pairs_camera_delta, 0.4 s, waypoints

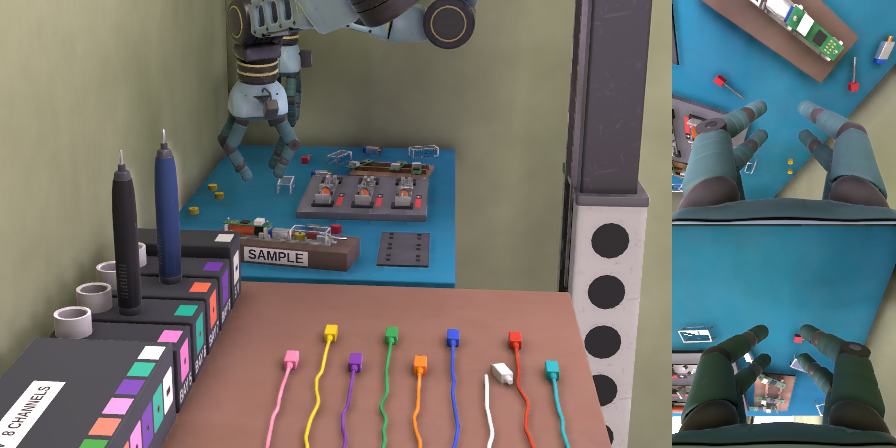R -97 -201 2081, 0 95 31, 9 -30 95, 31, tips 18 -24 131, 19 24 131, -19 24 131, -19 -23 131. L -115 -86 1666, -2 92 40, -96 10 -26, 32, tips 19 22 131, 19 -25 131, -19 -27 131, -19 25 131. Base. Camera 526, 0 -95 -30

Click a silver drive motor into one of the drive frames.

R: position x=+0 y=+0 z=+0 grip=-1 index index_x=+0 index_y=+0 index_z=+0 middle middle_x=+0 middle_y=+0 middle_z=-1 ring ring_x=+0 ring_y=+0 ring_z=+0 | L: position x=-93 y=+50 z=-90 rotation rx=-1.0 ry=-11.7 rz=-3.6 grip=-15 thumb thumb_x=+0 thumb_y=-7 thumb_z=-1 index index_x=+0 index_y=+12 index_z=-2 middle middle_x=+0 middle_y=+12 middle_z=-2 ring ring_x=+0 ring_y=-12 ring_z=-2
